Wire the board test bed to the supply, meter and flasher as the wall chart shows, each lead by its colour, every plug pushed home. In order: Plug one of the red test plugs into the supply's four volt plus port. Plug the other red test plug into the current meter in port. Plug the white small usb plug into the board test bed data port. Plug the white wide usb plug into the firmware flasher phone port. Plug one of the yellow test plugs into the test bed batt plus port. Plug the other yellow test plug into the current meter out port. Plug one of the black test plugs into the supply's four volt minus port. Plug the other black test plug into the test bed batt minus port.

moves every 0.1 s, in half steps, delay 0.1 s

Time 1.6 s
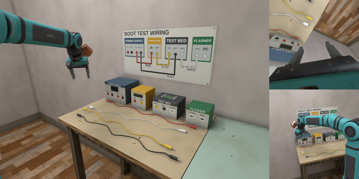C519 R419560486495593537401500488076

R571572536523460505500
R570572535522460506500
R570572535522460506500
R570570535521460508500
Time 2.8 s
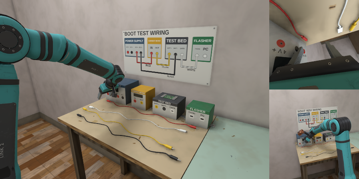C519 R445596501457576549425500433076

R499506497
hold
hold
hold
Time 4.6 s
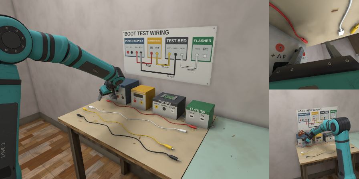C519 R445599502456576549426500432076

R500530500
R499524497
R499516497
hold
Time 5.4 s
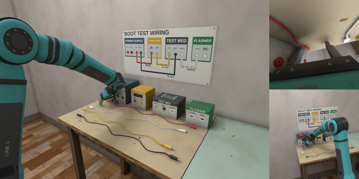C519 R446606502456575548426500432064

R498498499500498500460
R499496497500498500476
R499496497500500500500
hold
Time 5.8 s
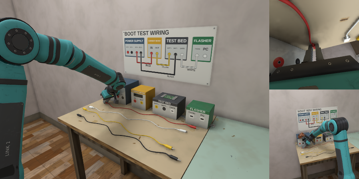C519 R446606503455575548427500432011

R501488498500508500500
R500478500500514500500
R503464499502526501500
R504454500503536499500
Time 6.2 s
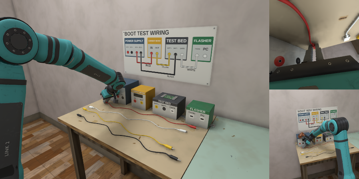C519 R446605503457576549424499435011

R508450495501544498500
R507452493501546498500
R509456489500546500500
R511462486500546500500
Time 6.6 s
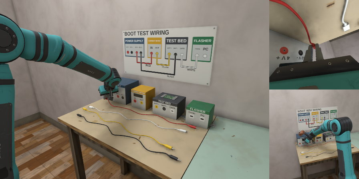C519 R447597502471575559410500456011

R511468481500546500500
R512474477501546498500
R511478474501546498500
R513484471499546497500
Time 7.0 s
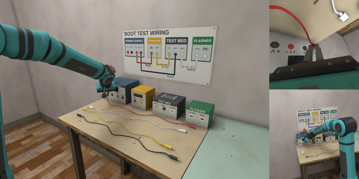C519 R449592499488575565402499482011

R513488468498546499500
R514490466500546500500
R515494464500546500500
R517498468501546498500
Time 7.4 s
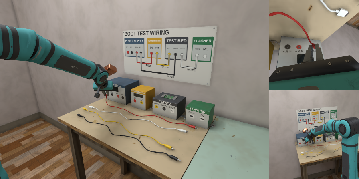C519 R451590494505576565400499509011

R519502472498548499500
R522506479500548500500
R525508490500546500500
R530512497501544498500
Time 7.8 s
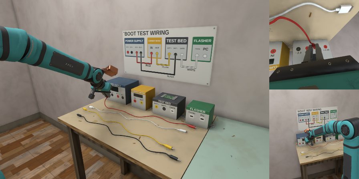C519 R455591490523576561407499536011

R531516510501538498500
R530518516501532498500
R525514517500524500500
R517510515500516500500
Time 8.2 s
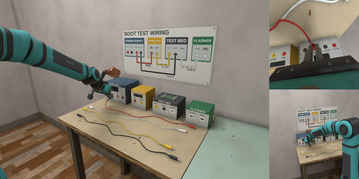C519 R459593491535575556415500553011

R509504508
R504504505500504500500
hold
R501498498500502500500
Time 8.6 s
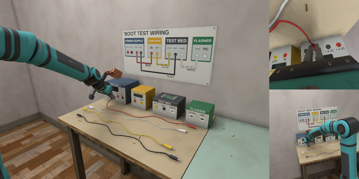C519 R462595494539575553419500559011

R501498498
hold
hold
hold
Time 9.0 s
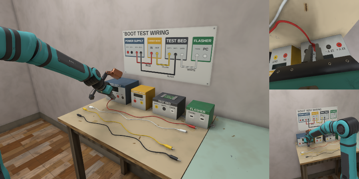C519 R462595494539575553420500560011

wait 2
R500496500
R502498501
R504498505500502500500
R507498507
R508496510
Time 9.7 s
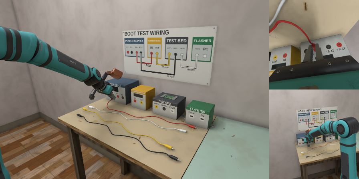C519 R462596494539576552420500560011

R508496510
R508496510
R508498510
R508498510
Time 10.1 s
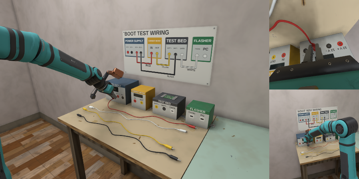C519 R464595496540576552421500561011

R508498510
R508498510
R510498511
R510498511
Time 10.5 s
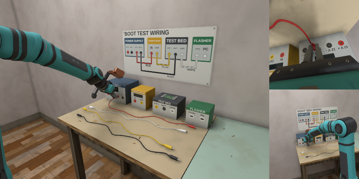C519 R465595498540576552421500561011

R512498514
hold
R510498511
R499498497500500500500
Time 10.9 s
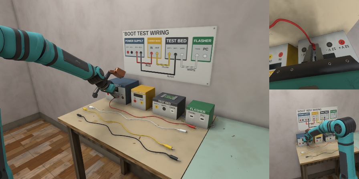C519 R466595499539576551421500561011

R501498498503500499500
hold
hold
hold
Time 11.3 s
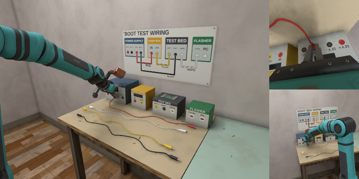C519 R466595499539576552421500561011

hold
R499496497501500498500
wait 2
R498496496
hold
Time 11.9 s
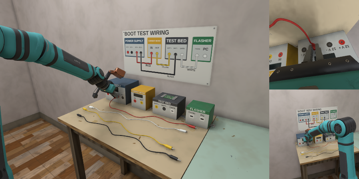C519 R466595499540576552421500561011

hold
R498496496500500500515
hold
R499496497
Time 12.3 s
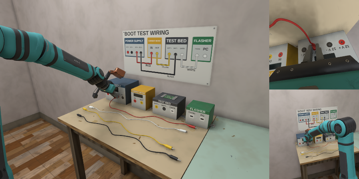C519 R466595499540575552421500561026

R501498498
R498490492
R492474479500504500500
R501458456500514500500
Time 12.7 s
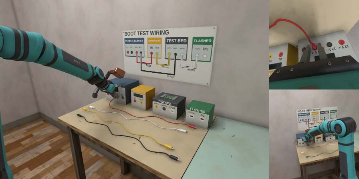C519 R465594498540576552421500561026

R528452428500526500500
R563460412500534500529
R595476406500538500500
R612490409500540500500
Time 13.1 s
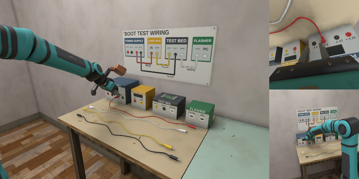C519 R473587485548575545432500573054

R619498409500542500500
R621498410499542497500
R619498409499542497500
R619500409499542497500
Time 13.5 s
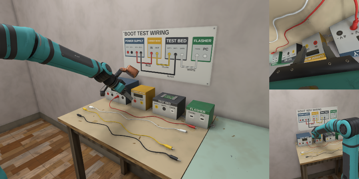C519 R491587472556575534449499586055

R619500409498542499500
R619500409498542499500
R619498409498542499500
R618498410499542497500
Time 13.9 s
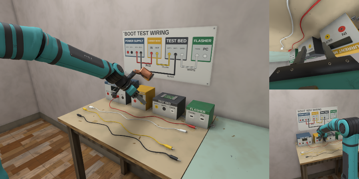C519 R513588455563575518473499596055

R618498410499542497500
R616500409498542499500
R616498409498542499500
R616500409498542499500
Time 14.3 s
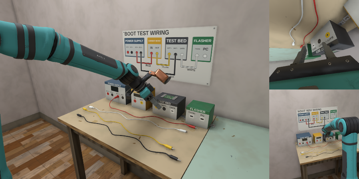C519 R531588442566575504494499600055

R616498409499542497500
R614500408498542499500
R613502410498542499500
R600516420498540499500
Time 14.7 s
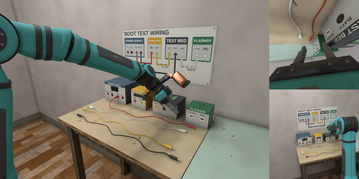C519 R553588426564575486521500598055

R577536439498534499500
R548546459498526499500
R522544479498516499500
R506530490
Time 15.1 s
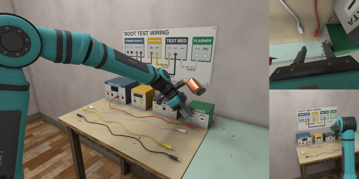C519 R563594418561575476537500593055

R499518497499504497500
R498510499
R498504499500502500500
hold
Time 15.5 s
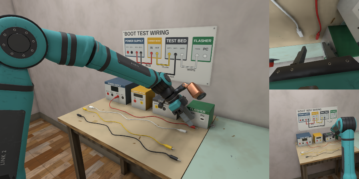C519 R564598417561575474539500592055

hold
R497496501
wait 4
R496496500
hold
hold
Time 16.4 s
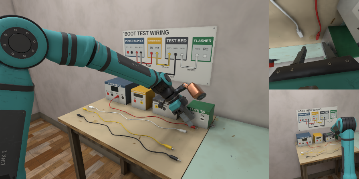C519 R564598417561575474539500592055

hold
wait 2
R498510503
R500522504
R500532504
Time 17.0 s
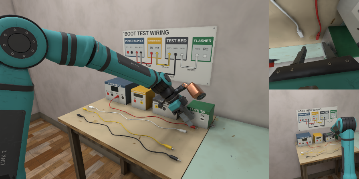C519 R564598417561575474539500592055

R499532502
R497528501
R497524501
hold
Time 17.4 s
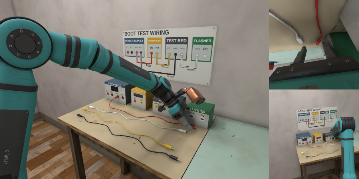C519 R564604418561575474540500592055

R498506499
hold
R497498498500502500460
R498498499500502500460
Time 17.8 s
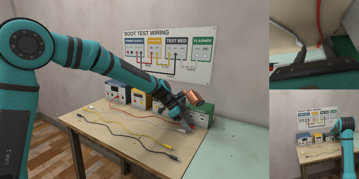C519 R564606418561575474539500592054

R497498501500500500460
R497496501500500500477
hold
hold
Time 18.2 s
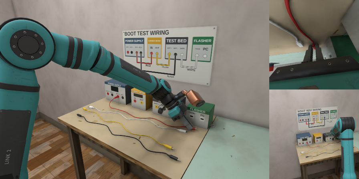C519 R564606418561575474540500592011

R498494499
R498476499501494498500
R499450502501490498500
R496412502501480498500
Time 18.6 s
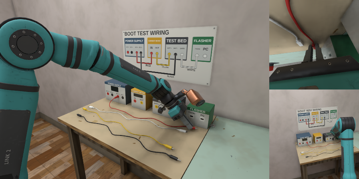C519 R564603418561575475538500593011

R490386508500474500500
R468384522500464500500
R439402538500458500500
R410436555501454498500
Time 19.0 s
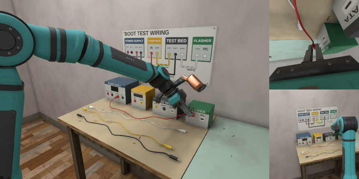C519 R560585421565575487520500598011

R390460564501452498500
R382478571501452498500
R377486571500450500500
R376492572502450501500
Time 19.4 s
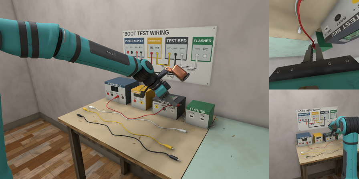C519 R543580431567574502496500600011

R376496572502450501500
R376500572502450501500
R375504571502450501500
R375510571501450503500
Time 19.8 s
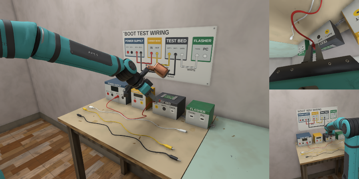C519 R520580444563574524464501593011

R373512570501450503500
R374518568501450503500
R376520569502450501500
R385530573502450501500
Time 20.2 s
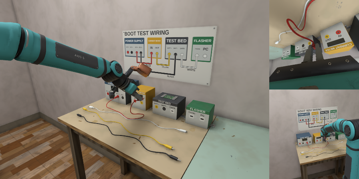C519 R502582454555575538442501581011

R404540577502454501500
R445550574501464503500
R487554564501474503500
R511546547
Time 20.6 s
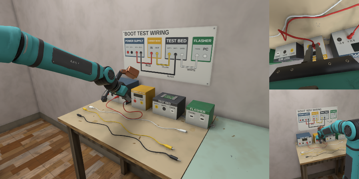C519 R488590468542575551423501563011

R516534531502492501500
R510518515
R505508508
R502502504
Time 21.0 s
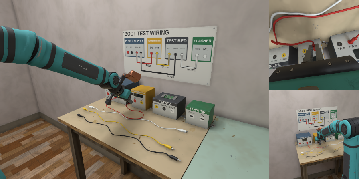C519 R490595472540575553420500561011

R502500501500498500500
hold
hold
hold
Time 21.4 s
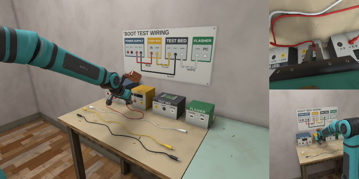C519 R490595473540575553420500560011

R498498499
hold
hold
R499498497
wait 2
R500498500
R503500502
R507500504
R507500507
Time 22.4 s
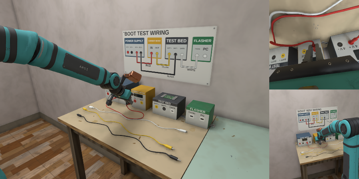C519 R490595473540575553420500560011

R506498509
R506498509
R506496509
R506496509
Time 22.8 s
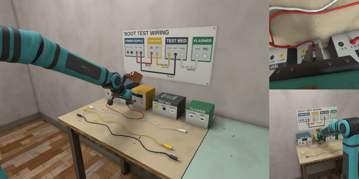C519 R492596474540575553420500560011

R506496509
R508498510
R507498511
R509498512
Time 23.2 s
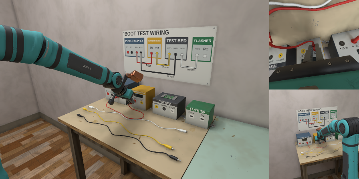C519 R493596476540575553420500560011

R509498512
R510498515
R511498513
R507498511
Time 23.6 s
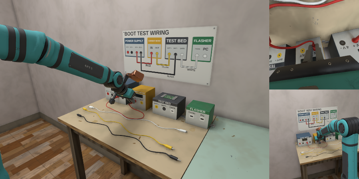C519 R494596477539576552420500560011

R498498499500500500500
R498498499501500498500
hold
hold
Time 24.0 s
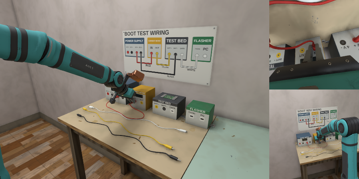C519 R494596477539576552420500560011

hold
hold
R498498499503498499500
R497498498
hold
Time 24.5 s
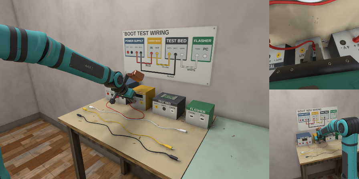C519 R494596477539575553420500560011

hold
R498496496500500500515
hold
hold
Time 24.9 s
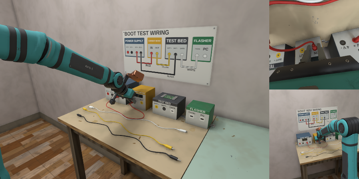C519 R494596477540575553420500559026

R498498499
R498496496
R492482486500506500500
R490466470499512502500
R502456447498526503500
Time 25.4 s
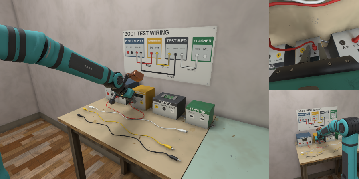C519 R494595476540575553420500560026

R522456429496536502500
R549468420495544504500
R569482418495548504500
R581494421495550504500
